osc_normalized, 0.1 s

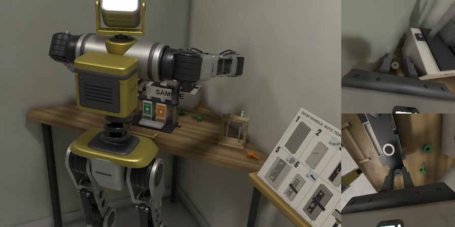R 452 -75 132, 0 0 -100, 99 -12 0, 22. L 697 175 51, 82 -24 -51, -28 -96 0, 32. Base. Camera -1036 -501 848, 85 26 -45, 31 -95 5

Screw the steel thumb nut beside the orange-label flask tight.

[0.000, 0.000, 0.000, 0.000, 0.000, 0.176, 0.32, 0.000, 0.000, 0.000, 0.000, 0.000, 0.000, 0.41, 0.000, 0.000, 0.000]
